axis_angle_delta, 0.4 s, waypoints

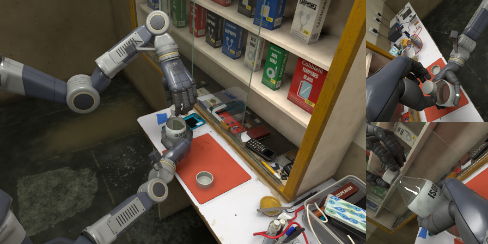R 578 37 101, 23 97 7, 97 -23 8, 32, tips 17 25 122, 21 75 124, 5 69 122, -12 71 120, -28 79 108. L 571 8 205, 0 0 -100, 0 100 0, 36, tips 15 -21 125, 21 -71 126, 4 -72 125, -13 -73 122, -27 -74 109. Camera 263 -586 699, 38 67 -63, 87 -49 0

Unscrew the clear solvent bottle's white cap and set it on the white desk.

right position: 0.0 0.0 -0.1; rotation: -0.57 0.53 -0.63 0.1; gripper: 1.7; thumb: -0.1 3.6 -1.3; index: 0.0 -2.1 -0.4; middle: 0.0 -0.9 -0.4; ring: 0.1 -0.4 -0.1; little: 0.1 -0.5 0.0
left position: 0.0 -0.1 -0.1; rotation: -0.53 -0.85 0.02 0.1; gripper: 1.1; thumb: 0.0 -0.9 0.0; index: 0.0 1.0 0.0; middle: 0.0 0.8 0.0; ring: 0.0 0.9 0.0; little: 0.0 0.8 0.0
